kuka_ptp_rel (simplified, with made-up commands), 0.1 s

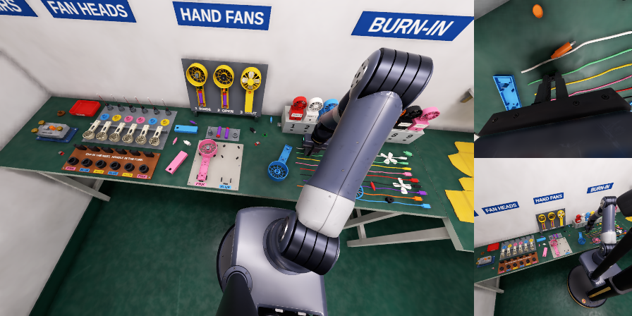R joints 18 53 91 0 35 -14, 485 -135 17, 0 0 -100, -7 -100 0, 11. Torso joints 535. Base. Camera 7 161 743, 49 6 -87, 11 -99 0

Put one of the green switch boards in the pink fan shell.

PTP_REL {A1 0.00, A2 -1.11, A3 0.20, A4 -0.01, A5 0.90, A6 0.01}
GRIP(8.3)
